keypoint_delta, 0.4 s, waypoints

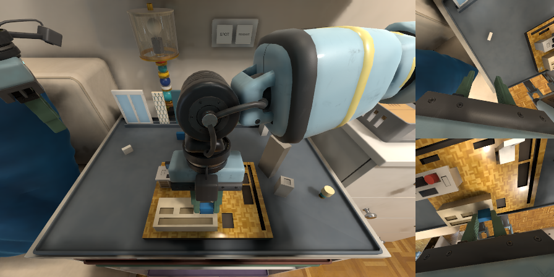R -2 305 117, 0 98 -21, 100 0 0, 27. L -323 195 250, 1 100 1, 74 0 -68, 45. Base. Head 0 45. Camera 391, 0 71 71, 100 0 0

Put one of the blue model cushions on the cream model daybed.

R500501500490499500512500500 L500500500 B500500500
